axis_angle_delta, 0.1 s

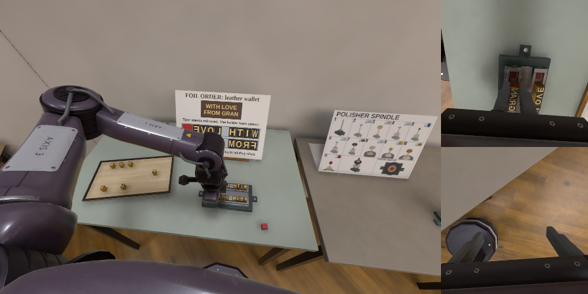R 223 -640 85, 0 0 -100, -39 -92 0, 110. L 393 92 69, 14 1 -99, 99 10 14, 16. Base. Head 11 49. Camera 131 13 654, 64 13 -75, 20 -98 0

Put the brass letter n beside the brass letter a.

right position: 0.0 0.0 0.0; rotation: -0.98 -0.20 0.03 0.1
left position: -0.3 -0.1 -0.3; rotation: -0.08 1.00 0.00 0.5; gripper: 0.0
base: 0.0 0.0 0.0
head: -0.2 0.0
